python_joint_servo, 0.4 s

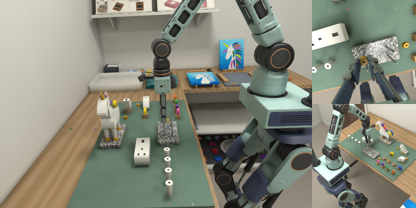R joints -2 26 5 117 -4 38 8, 455 41 125, -1 0 -100, 1 -100 0, 21. Torso joints 378. Base. Camera 453 825 547, 3 -91 -42, -100 -2 -4
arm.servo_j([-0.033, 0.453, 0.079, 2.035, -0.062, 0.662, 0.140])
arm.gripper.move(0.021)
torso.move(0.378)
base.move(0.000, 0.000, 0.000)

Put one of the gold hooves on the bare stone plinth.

arm.servo_j([-0.033, 0.465, 0.077, 2.036, -0.063, 0.648, 0.141])
arm.gripper.move(0.016)
